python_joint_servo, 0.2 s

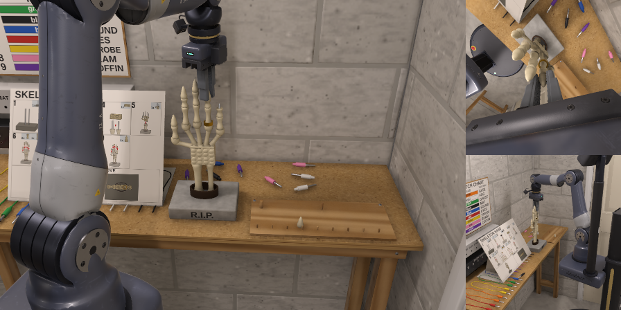R joints 8 23 70 0 86 -87, 508 -63 315, 1 0 -100, 98 -19 1, 14. Torso joints 508. Base. Camera -329 -404 674, 82 28 -50, 31 -95 -1
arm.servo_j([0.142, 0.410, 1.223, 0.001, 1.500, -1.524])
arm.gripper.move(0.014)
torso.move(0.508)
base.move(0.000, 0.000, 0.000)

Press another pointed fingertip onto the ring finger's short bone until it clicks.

arm.servo_j([0.141, 0.410, 1.218, -0.001, 1.509, -1.524])
arm.gripper.move(0.000)
